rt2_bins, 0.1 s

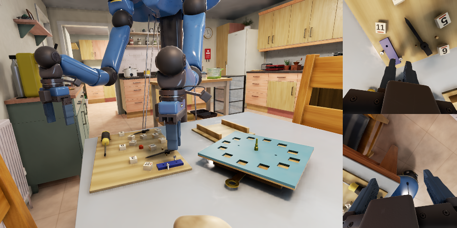R 590 -149 103, 0 0 -100, 0 -100 0, 94. L 572 304 64, 4 1 -100, -99 -14 -4, 19. Base. Camera 1005 506 267, -88 -42 -24, -42 91 -5

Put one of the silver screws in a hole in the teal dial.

0 128 128 128 128 128 128 0 128 128 127 128 129 128 203 128 128 128
